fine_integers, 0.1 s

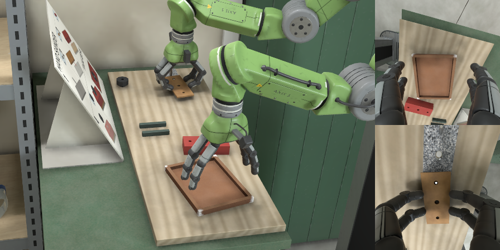R 445 -326 33, 0 -5 -100, -99 -12 0, 44, tips 18 -32 132, 18 28 130, -18 29 130, -18 -30 131. L 479 196 104, 0 0 -100, 98 20 0, 126, tips 18 74 147, 18 -74 147, -18 -74 147, -18 74 147. Base. Camera 849 1221 870, -23 -82 -52, -97 24 6
44538,-32571,3296,23279,-20551,557,4390,1843,-3164,13156,1842,2826,13049,-1842,2866,13032,-1842,-3045,13057,47857,19620,10394,-19805,-24360,24,12610,1842,7402,14657,1842,-7405,14655,-1842,-7406,14654,-1842,7409,14653,0,0,0

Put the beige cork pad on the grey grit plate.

44506,-32555,5981,23231,-20609,538,2915,1843,-2885,13094,1842,2348,12895,-1842,2371,12868,-1842,-2419,12875,47823,19630,10408,-19808,-24365,23,12610,1842,7401,14657,1842,-7407,14654,-1842,-7407,14654,-1842,7408,14653,-3,-2,0
